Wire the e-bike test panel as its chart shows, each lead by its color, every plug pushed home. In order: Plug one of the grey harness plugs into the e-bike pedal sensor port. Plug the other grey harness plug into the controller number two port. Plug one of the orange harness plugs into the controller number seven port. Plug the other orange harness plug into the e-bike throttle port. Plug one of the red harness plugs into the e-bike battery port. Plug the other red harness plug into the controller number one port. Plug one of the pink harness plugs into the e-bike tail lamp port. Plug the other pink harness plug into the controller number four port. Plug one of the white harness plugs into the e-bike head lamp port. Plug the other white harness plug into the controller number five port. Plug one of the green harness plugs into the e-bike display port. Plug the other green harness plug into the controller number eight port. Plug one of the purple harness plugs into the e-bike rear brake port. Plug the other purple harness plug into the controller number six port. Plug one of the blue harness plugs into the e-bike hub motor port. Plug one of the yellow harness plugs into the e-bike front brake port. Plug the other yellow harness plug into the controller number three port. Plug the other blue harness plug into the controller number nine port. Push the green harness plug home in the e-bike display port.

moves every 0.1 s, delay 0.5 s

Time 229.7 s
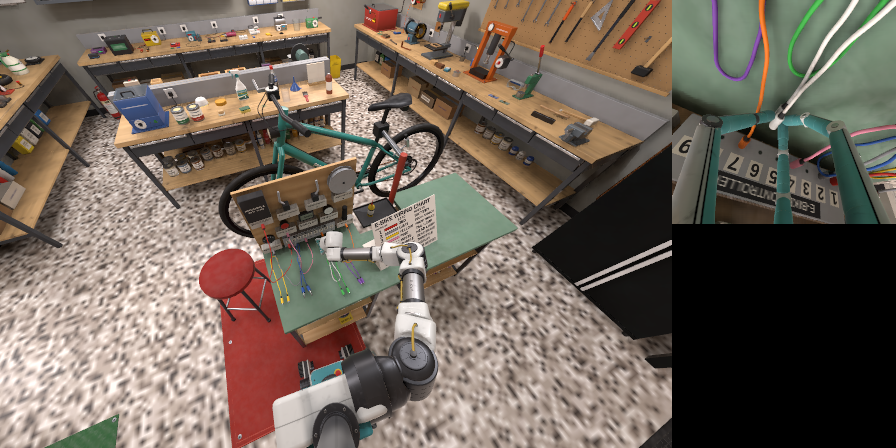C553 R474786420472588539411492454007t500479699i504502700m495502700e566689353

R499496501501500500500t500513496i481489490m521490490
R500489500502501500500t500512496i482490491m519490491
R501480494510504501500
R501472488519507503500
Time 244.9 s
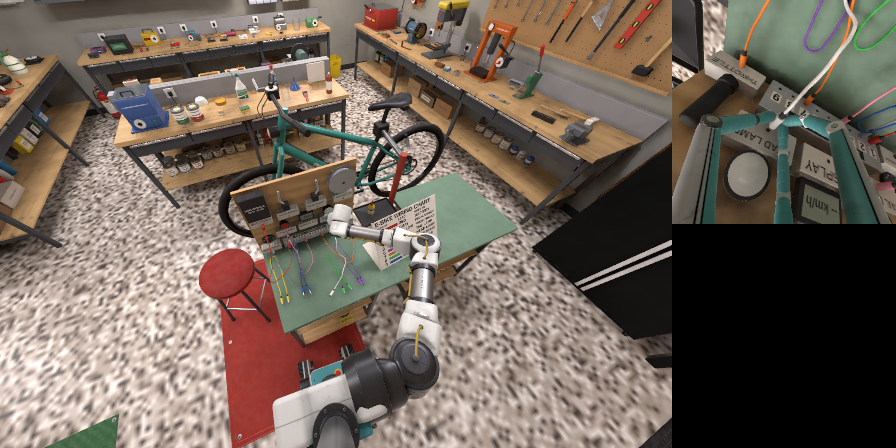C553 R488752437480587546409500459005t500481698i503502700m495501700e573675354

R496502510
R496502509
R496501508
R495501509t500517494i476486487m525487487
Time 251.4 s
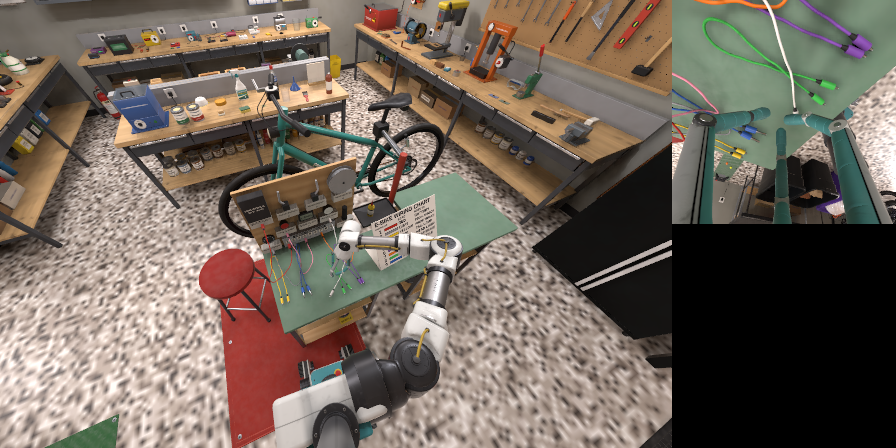C553 R495768364477593471556488418022t500471699i506503700m484504702e586672349

hold
hold
hold
hold
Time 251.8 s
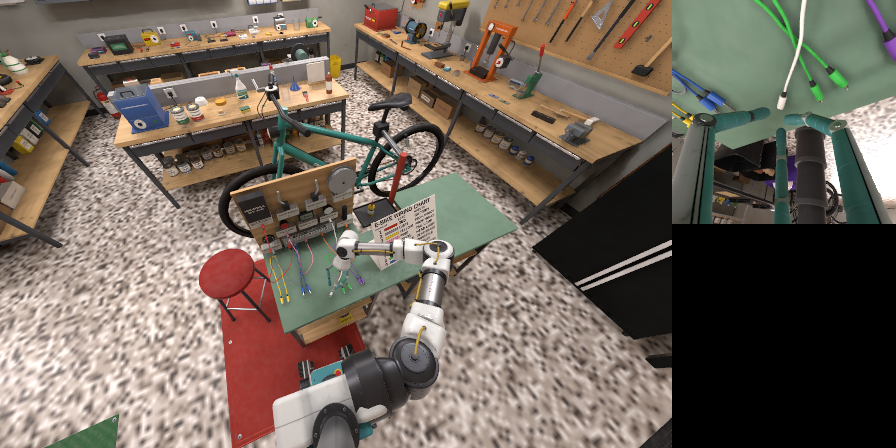C553 R495776353478588458578490438022t500471699i506503700m484504702e584678349

hold
R500502502
hold
hold
R500502502
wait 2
R498508501
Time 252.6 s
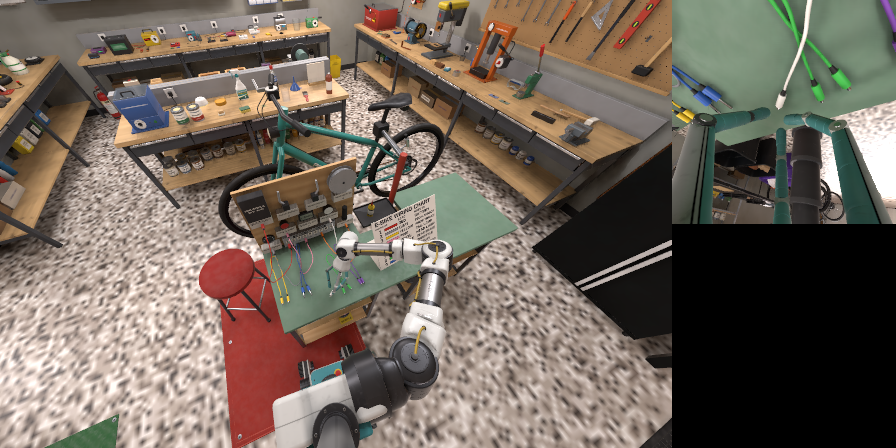C553 R495776353478588457579490439022t500471699i506503700m484504702e583678349

R498515501
R497521501
R497523501499499500500
R497522501
R498520501
R499516502
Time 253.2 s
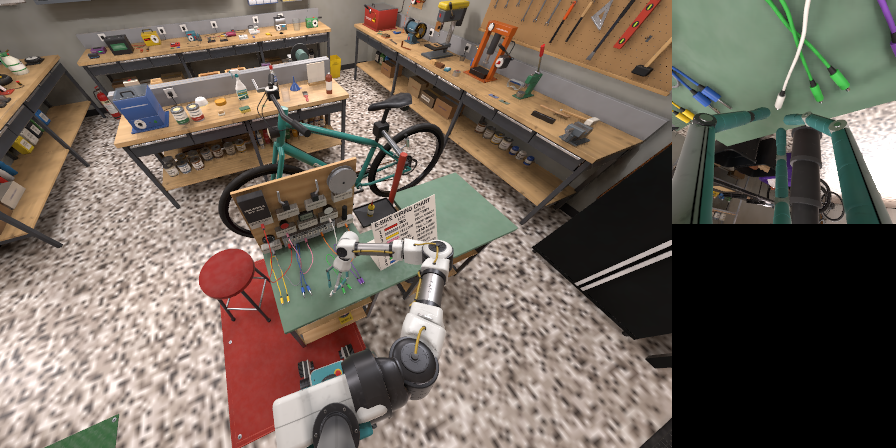C553 R495778352478588457579490439022t500471699i506503700m484504702e583679349

R499514501
R499510502
R499506502
Rt500499501
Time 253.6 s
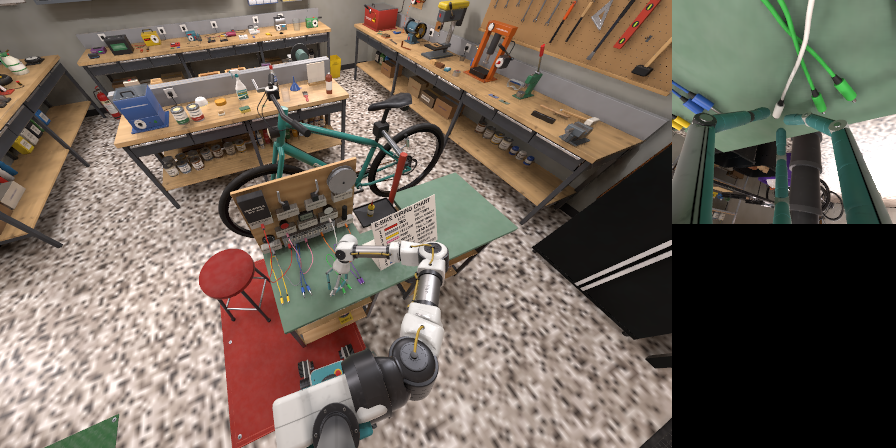C553 R494785352478587456580490440022t500471699i506503700m484504702e581683349

Rt500497501
Rt500495501
Rt500494501
Rt500504501i496498500m512498498
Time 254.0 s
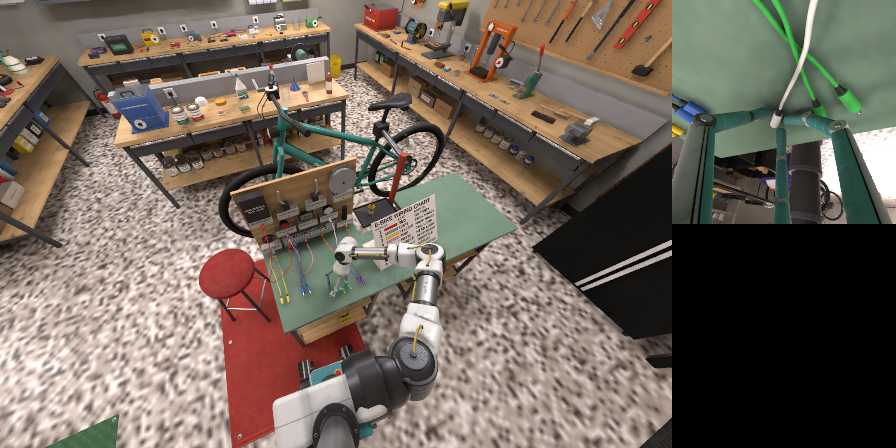C553 R494788352478587456580490440021t500473699i506503700m484504702e580684349

hold
Rt500505500m510497498
R501506500t500506500m505498499
R501507500t500506500
Rt500501500
R501508500t500507498i489495495m512494495
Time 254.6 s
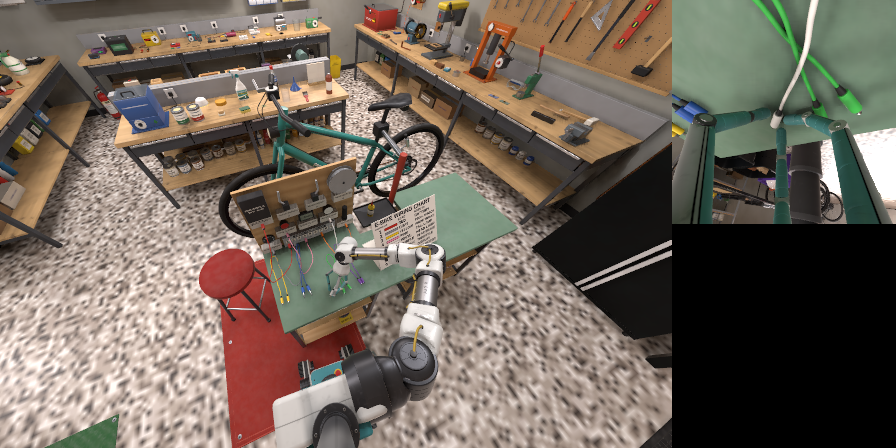C553 R494788353477587457580491440014t500473700i504502700m491504701e580684349

Rt500514495i480489490m520489490
Rt500520493i474486486m527485485
Rt500518494m526486486
hold
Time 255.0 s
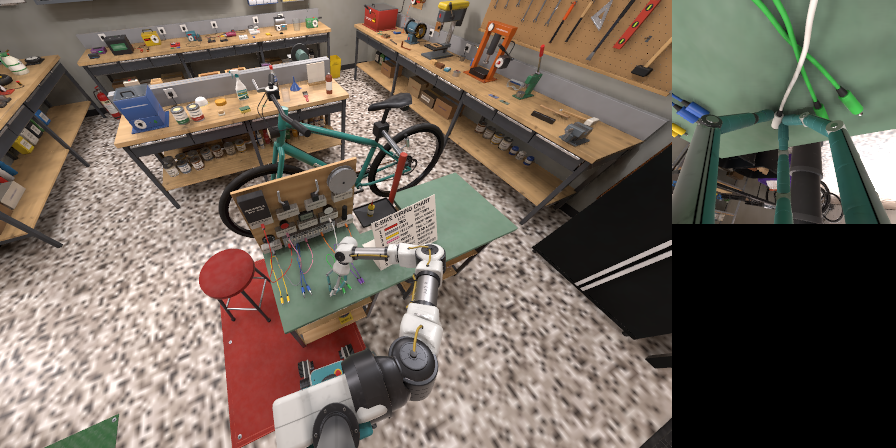C553 R494788353477587457580491440009t500478700i504502700m494503701e580684349

hold
hold
hold
R501504500
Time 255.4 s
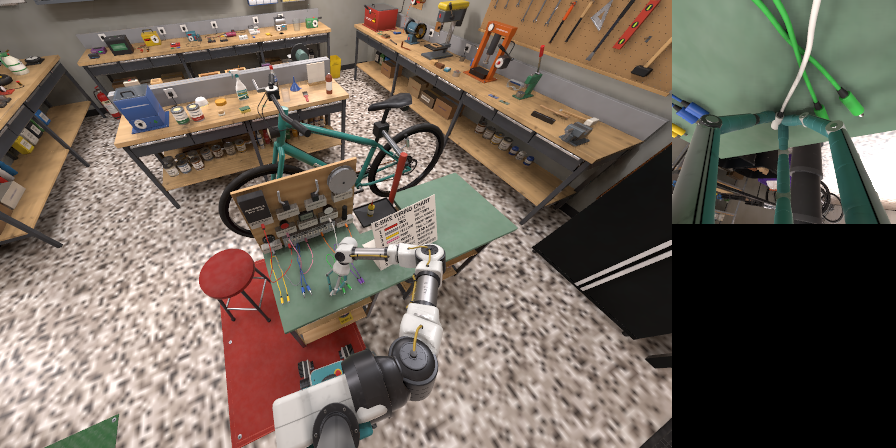C553 R494788353477587457580491440005t500481698i503501699m495502700e580685349

R501503500
R501502500
R500501501
R500500501500500499500e512490497
R499499501t500513496i479488489m522488489
R499492502t500510497i482490491m519490491
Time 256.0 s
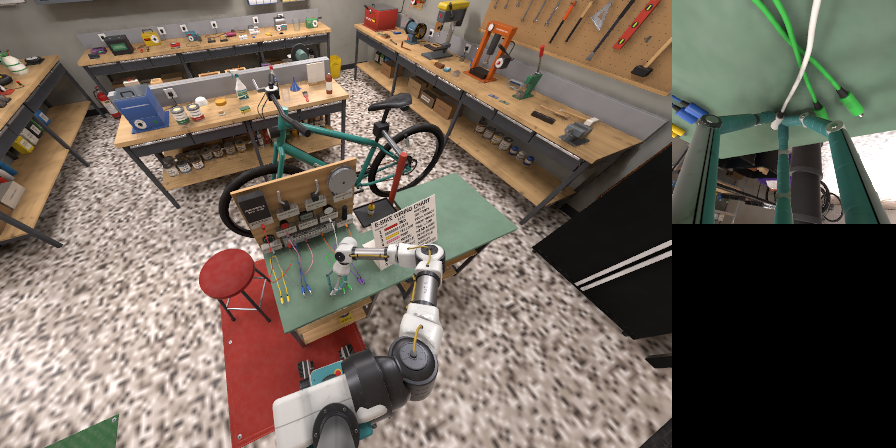C553 R494788353478587457580491440005t500481698i503501699m495502700e580684349

R498485502500501499500
R497477504501505497500
R494472506502511495500
R490469510504524490500
